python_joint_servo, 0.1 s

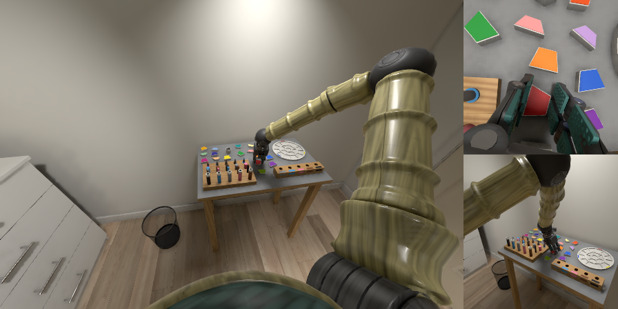R joints 137 49 9 108 -98 -38 -98, 729 -516 36, 31 -19 -93, -50 -87 1, 34. Torso joints 606. Camera 128 -38 666, 71 -34 -62, -43 -90 0
arm.servo_j([2.388, 0.850, 0.160, 1.889, -1.713, -0.659, -1.714])
arm.gripper.move(0.034)
torso.move(0.606)

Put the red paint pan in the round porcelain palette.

arm.servo_j([2.418, 0.847, 0.153, 1.889, -1.678, -0.675, -1.731])
arm.gripper.move(0.026)
